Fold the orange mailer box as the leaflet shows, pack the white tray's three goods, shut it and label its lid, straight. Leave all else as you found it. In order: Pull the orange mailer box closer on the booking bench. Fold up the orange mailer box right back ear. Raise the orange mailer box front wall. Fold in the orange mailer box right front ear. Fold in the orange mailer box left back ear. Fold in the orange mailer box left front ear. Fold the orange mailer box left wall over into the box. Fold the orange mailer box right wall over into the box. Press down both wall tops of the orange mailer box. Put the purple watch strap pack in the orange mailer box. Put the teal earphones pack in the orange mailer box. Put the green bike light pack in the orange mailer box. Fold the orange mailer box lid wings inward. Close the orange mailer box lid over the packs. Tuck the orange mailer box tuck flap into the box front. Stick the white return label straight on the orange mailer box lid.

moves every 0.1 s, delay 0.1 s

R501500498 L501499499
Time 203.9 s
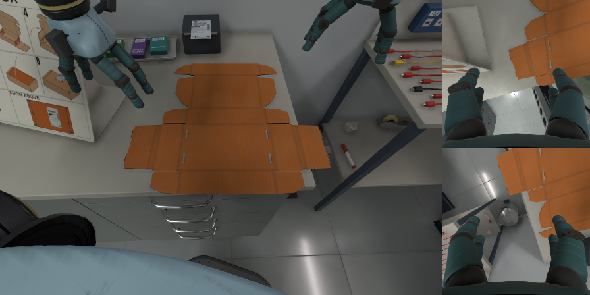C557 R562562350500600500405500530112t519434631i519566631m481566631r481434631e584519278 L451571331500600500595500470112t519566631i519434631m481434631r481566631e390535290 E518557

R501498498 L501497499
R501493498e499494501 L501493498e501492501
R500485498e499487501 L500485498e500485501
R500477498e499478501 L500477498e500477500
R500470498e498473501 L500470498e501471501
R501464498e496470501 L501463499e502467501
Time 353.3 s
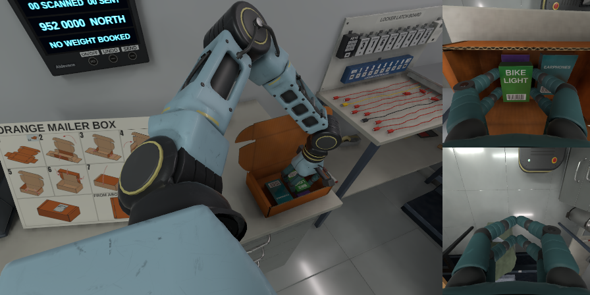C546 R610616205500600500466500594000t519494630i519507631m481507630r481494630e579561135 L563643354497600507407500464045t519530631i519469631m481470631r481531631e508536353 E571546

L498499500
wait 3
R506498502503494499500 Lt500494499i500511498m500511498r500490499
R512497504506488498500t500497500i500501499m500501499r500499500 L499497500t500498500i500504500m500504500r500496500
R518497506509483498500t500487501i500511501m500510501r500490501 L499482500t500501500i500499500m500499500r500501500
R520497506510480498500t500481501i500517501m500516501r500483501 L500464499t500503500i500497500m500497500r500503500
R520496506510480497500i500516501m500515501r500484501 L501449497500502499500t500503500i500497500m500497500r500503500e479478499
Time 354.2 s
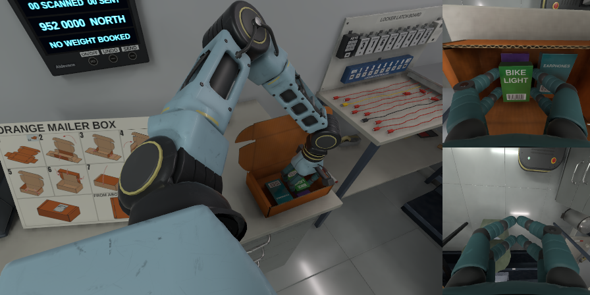C546 R613615206500600505458496590003t519490630i519510630m481509630r481492630e579562135 L563642355497600507407500464047t519531631i519468631m481469631r481531631e507536353 E571546

R520496507510479497500i500510500 L502442493500507498500
R521496507510480497500t500498500i500504500 L505447488500517496500t500502500i500499500
R521496507510480497500r500499500 L508455484500527494500m500499500
R522496507510480497500 L511463480501535492500m500499500
R521496508510480497500i500499500 L513468477501539491500t500494500i500506500m500506500r500494500
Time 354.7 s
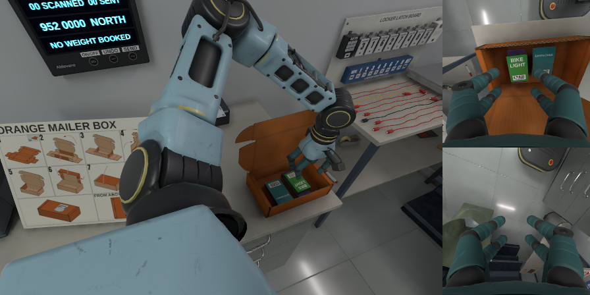C546 R622614210500598518434486574033t519475631i519525631m481524631r481476631e579562136 L565623352502600507403504477053t519534631i519466631m481466631r481534631e498529353 E571546

R521496508510480497500t500501500 L513472474501541491500t500499500i500502500m500502500r500498500
R521496507510480497500 L513475471501541491500t500495500i500508499m500508499r500492499
R521496507510480497500t500501500m500499500 L513479468500541490500t500495500i500505500m500505500r500495500
R521496507510479497500 L513483466500541490500t500495500i500505500m500505500r500495500
R521497507510479497500 L512487464500541490500t500495500i500504500m500504500r500496500
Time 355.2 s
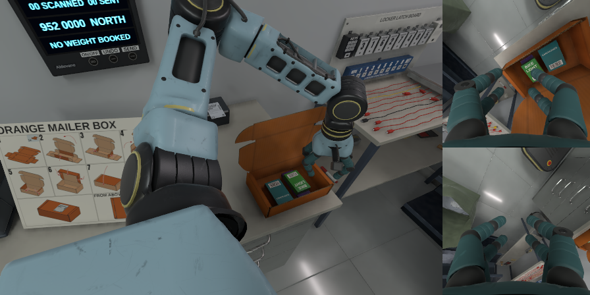C546 R630613213496595531417480551031t519476631i519524631m481524631r481476631e581564139 L571612342517598503406515530042t519529631i519471631m481472631r481528631e491529354 E571546

R521497508510480497500 L512489463501541490500t500499500i500501500m500501500r500499500
R521496508511480497500 L511490461501541490500t500496499i500507499m500507499r500494499
R521496508510480497500 L510490459500541490500t500498500i500503500m500502500r500498500
R521496508510480497500 L509489459500541490500t500497499i500504499m500504499r500496499
R520497507510481497500 L508489461500539490500t500501500i500499500m500499500r500501500
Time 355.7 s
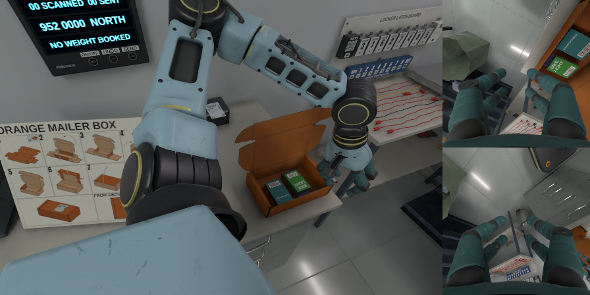C546 R639611216489590542405477523031t519477631i519524631m481523631r481476631e585566145 L576608327528595491439525575030t519524630i519477631m481477631r481523630e491530354 E571546

R515498505507486497500 L505492471500529493500t500498499i500505499m500505499r500496499
Lt500502501i500499501m500499501r500501501
Lt500498500i500504500m500504500r500496500
Lt500494499i500508498m500508498r500492498
Lt500500501i500498500m500498500r500502500
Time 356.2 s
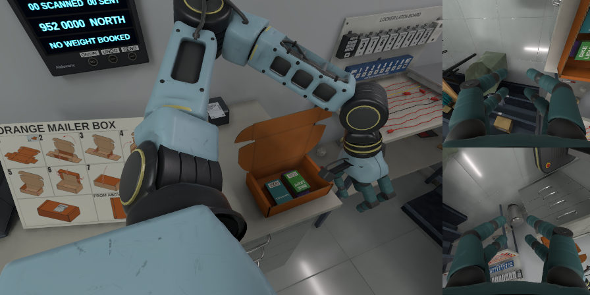C546 R644611218483587547402479504031t519477631i519524631m481523631r481476631e588567152 L578605317531593480472529591029t519524631i519479631m481479631r481522631e493530354 E571546

Lt500502501r500504501
R499499500
Li500497501m500497501 B501498503
B502495510
B504492517
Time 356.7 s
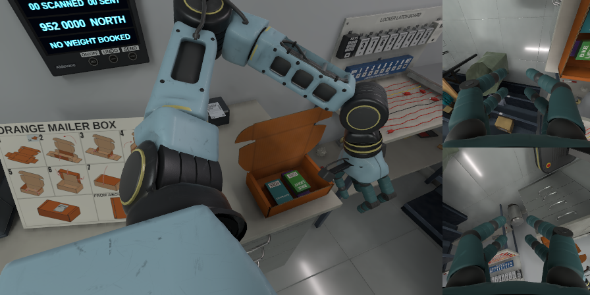C546 R644611218483587547402479504031t519477631i519524631m481523631r481476631e588567152 L578605316531593480472529591029t519523631i519478631m481478631r481522631e493531354 E571546

B506489524
B507486530
B509482537
B511479544
B512477550
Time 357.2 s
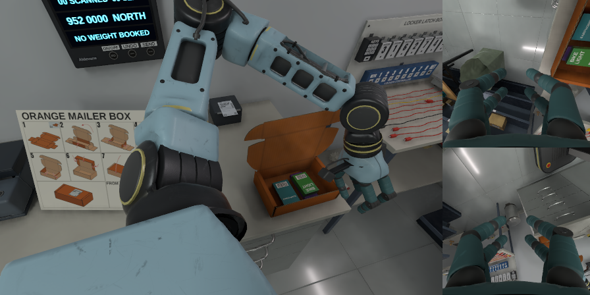C546 R644610219483587547402479504031t519477631i519524631m481523631r481476631e588567152 L578605316531593480472529591030t519523631i519477631m481477631r481523631e493530354 E571546

B513475555
B515472560
B517469565
B518468570
B519466574
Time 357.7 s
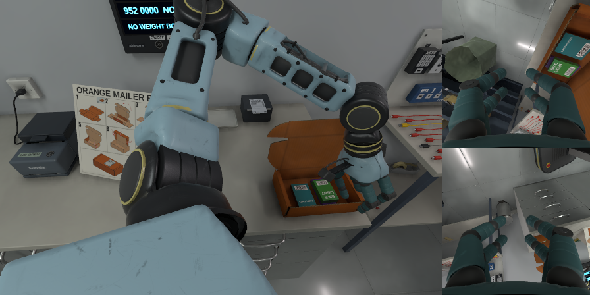C546 R645610219483587547402479504031t519477631i519524631m481523631r481476631e589567152 L579605316531593480472529591030t519523631i519477631m481477631r481523631e493531354 E571546

B520465577
B521463580
B522462583
B522461585
B522461586
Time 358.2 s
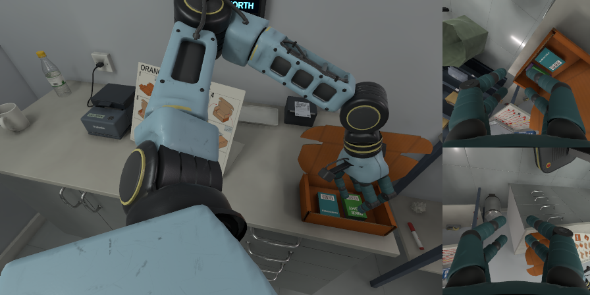C546 R644610219483587547402479504031t519477631i519524631m481523631r481476631e589567152 L579605317531593480472529591030t519523631i519477631m481477631r481523631e493531354 E571546

B522461586
B523460586
B523460586
B522461585
B521462583
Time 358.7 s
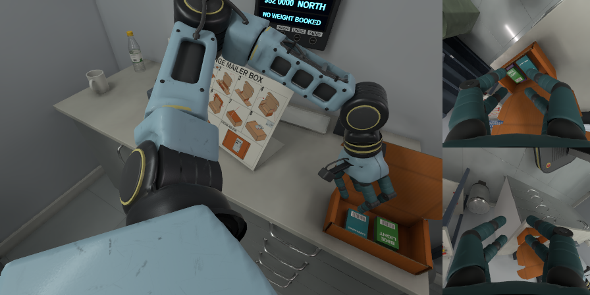C546 R644610219483587547402479504031t519477631i519524631m481523631r481476631e589567153 L579605317531593480472529591030t519523631i519477631m481477631r481523631e493531355 E571546

B521463580
B520464578
B519466575
B518468571
B517469566
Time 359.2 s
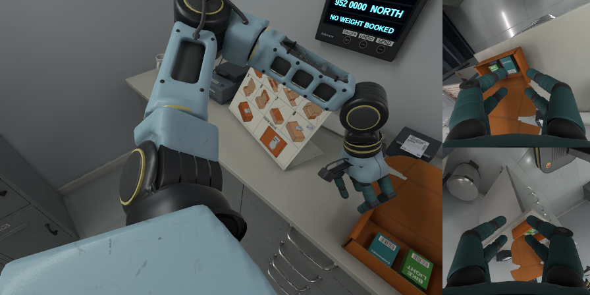C546 R644611219483587547402479504031t519477631i519524631m481523631r481476631e588567153 L578605317531593480472529591030t519523631i519477631m481477631r481523631e493531355 E571546

B516471562
B514474557
B513477551
B511479545
B509481539
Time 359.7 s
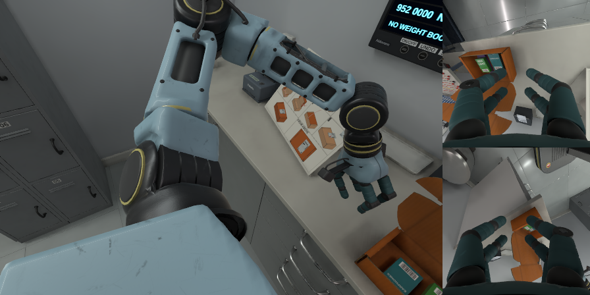C546 R644611219483587547402479504031t519477631i519524631m481523631r481476631e588567153 L578605317531593480472529591030t519523631i519477631m481477631r481523631e492531355 E571546

B507485532
B506488525
B505491519
B503494512
hold
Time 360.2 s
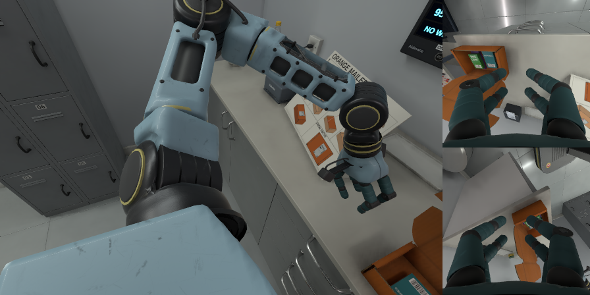C546 R644611219483587547402479504031t519477631i519524631m481523631r481476631e588567152 L578605317531593480472529591030t519523631i519477631m481477631r481523631e493531355 E571546

hold
hold
hold
hold
hold
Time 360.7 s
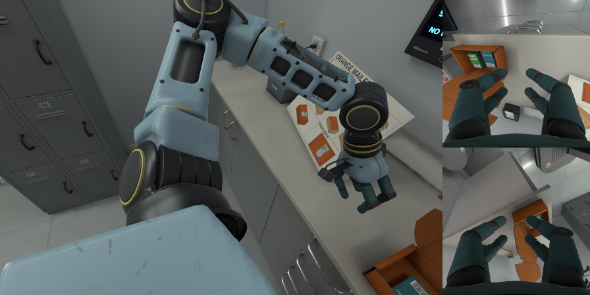C546 R644610219483587547402479504031t519477631i519524631m481523631r481476631e588567152 L578605316531593480472529591030t519523631i519477631m481477631r481523631e493531354 E571546

E494501
E474503
E443507
E409511
E379515
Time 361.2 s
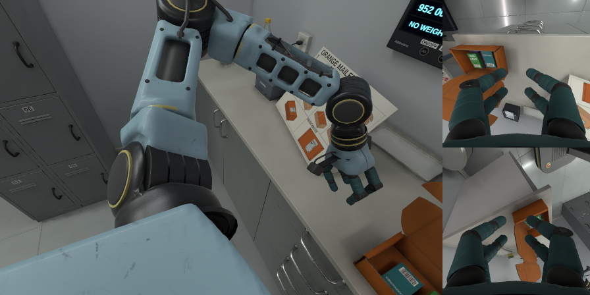C546 R645610231479587545402479495031t519477631i519524631m481523631r481476631e595566160 L571605323533593483464529589030t519523631i519477631m481477631r481523631e482530353 E566546

E359518
E348520
E350520
E362518
E385514
